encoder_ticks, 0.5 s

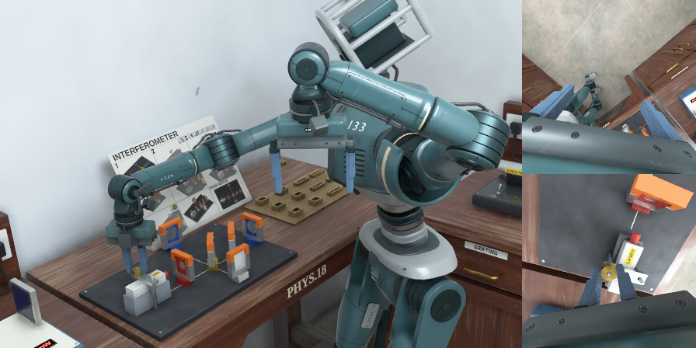R joints 72 13 -65 47 -116 92 151, 614 -152 957, 0 0 -100, -85 52 0, 25. L joints 160 61 -127 94 -58 115 -89, 360 378 1329, 0 1 -100, 89 -46 0, 110. Torso joints 475. Base. Camera 794 1427 1824, -29 -88 -38, -94 33 -7
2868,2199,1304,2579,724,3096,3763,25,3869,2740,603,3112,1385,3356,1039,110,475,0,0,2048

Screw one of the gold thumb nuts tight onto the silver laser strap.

2868,2199,1304,2579,724,3096,3764,42,3869,2740,603,3112,1385,3356,1039,110,475,0,0,2048
